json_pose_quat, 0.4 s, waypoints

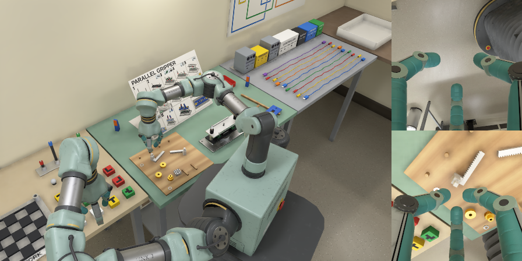R 523 -121 99, -1 -1 -100, -100 -5 1, 20, tips 0 -18 147, 15 9 146, -16 9 146. L 354 322 298, 0 0 -100, 0 -100 0, 50, tips 0 33 147, 29 -16 147, -29 -17 146. Base. Camera -174 647 1130, 39 -63 -67, -84 -55 3
{"right": {"position": [0.523, -0.121, 0.099], "rotation": [0.005, 0.725, -0.689, 0.000], "gripper": 0.020, "thumb": [0.000, -0.018, 0.147], "index": [0.015, 0.009, 0.146], "middle": [-0.016, 0.009, 0.146]}, "left": {"position": [0.354, 0.322, 0.298], "rotation": [0.000, 1.000, 0.001, -0.001], "gripper": 0.050, "thumb": [0.000, 0.033, 0.147], "index": [0.029, -0.016, 0.147], "middle": [-0.029, -0.017, 0.146]}, "base": [0.000, 0.000, 0.000]}

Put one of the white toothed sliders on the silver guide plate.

{"right": {"position": [0.523, -0.120, 0.074], "rotation": [0.003, 0.725, -0.689, 0.001], "middle": [-0.015, 0.008, 0.146]}, "left": {"position": [0.353, 0.322, 0.298], "rotation": [0.000, 1.000, 0.000, -0.001], "gripper": 0.051}}
